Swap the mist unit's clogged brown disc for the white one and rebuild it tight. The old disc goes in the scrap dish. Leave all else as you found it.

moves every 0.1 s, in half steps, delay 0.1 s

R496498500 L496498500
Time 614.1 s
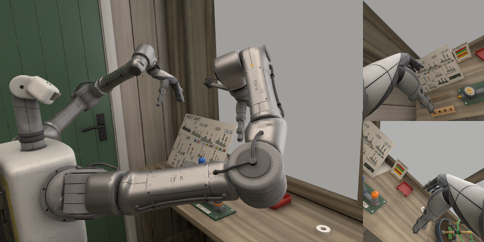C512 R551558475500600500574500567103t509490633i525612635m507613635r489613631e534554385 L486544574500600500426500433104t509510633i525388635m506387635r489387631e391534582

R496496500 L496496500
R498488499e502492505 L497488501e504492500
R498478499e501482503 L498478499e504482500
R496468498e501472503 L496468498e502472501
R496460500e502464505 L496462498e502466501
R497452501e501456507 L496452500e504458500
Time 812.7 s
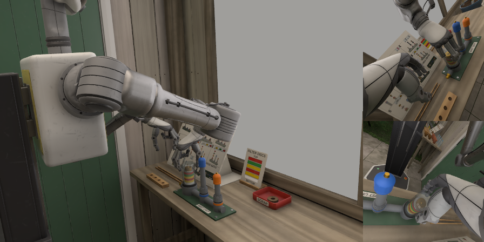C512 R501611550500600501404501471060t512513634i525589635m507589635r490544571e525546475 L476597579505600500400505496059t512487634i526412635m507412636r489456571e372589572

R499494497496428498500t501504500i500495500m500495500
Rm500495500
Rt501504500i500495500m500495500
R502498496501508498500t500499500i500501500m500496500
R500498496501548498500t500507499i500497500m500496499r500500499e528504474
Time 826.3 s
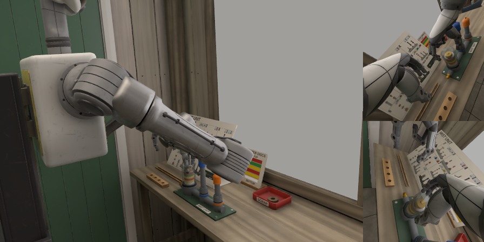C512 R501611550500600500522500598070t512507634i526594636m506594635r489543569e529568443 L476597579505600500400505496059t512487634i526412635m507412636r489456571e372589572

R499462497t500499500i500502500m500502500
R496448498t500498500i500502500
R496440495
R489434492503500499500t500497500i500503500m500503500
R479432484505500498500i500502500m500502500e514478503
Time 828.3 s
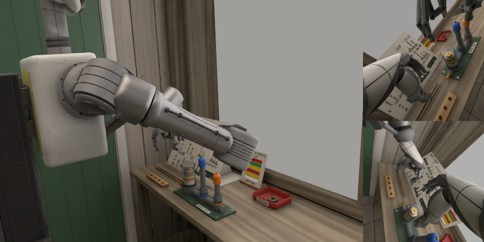C512 R492582545502600509522491597083t510501634i526601636m506601635r489543571e534560446 L476597579505600500400505496059t512487634i526412635m507412636r489456571e372589572

hold
hold
hold
hold
hold
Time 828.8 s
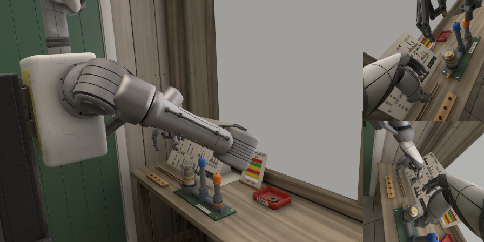C512 R492582545502600509522491597083t510501634i526601636m506601635r489543571e534560446 L476597579505600500400505496059t512487634i526412635m507412636r489456571e372589572

done
